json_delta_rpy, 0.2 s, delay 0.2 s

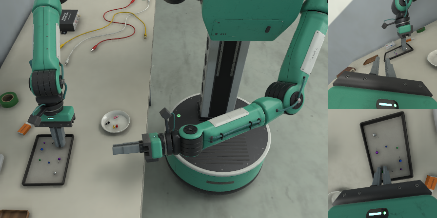R 500 -608 21, 28 1 -96, 0 -100 -1, 6. L 575 -411 95, 16 -99 0, -76 -12 -64, 18. Camera 1078 -270 830, -67 -1 -75, -2 100 0

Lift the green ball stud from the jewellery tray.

{"right": {"position": {"x": -0.4, "y": 0.1, "z": 0.3}, "rotation": {"roll": -0.2, "pitch": 0.1, "yaw": 0.2}, "grip": 0.00}, "left": {"position": {"x": 0.1, "y": 0.1, "z": 0.0}}}
